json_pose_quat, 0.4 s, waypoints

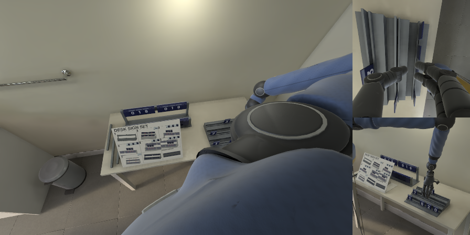R 214 -739 122, -5 4 -100, -86 51 6, 16, tips 0 -20 176, 15 18 178, -15 18 178. Base. Head -41 52. Camera 108 -60 954, 47 -40 -79, -65 -76 0
{"arm": {"position": [0.214, -0.739, 0.122], "rotation": [0.011, 0.493, -0.869, -0.030], "gripper": 0.016, "thumb": [0.000, -0.020, 0.176], "index": [0.015, 0.018, 0.178], "middle": [-0.015, 0.018, 0.178]}, "base": [0.000, 0.000, 0.000], "head": [-0.713, 0.905]}

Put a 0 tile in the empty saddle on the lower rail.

{"arm": {"position": [0.138, -0.815, 0.092], "rotation": [0.011, 0.493, -0.870, -0.029], "gripper": 0.015, "index": [0.015, 0.019, 0.178]}, "head": [-0.710, 0.905]}
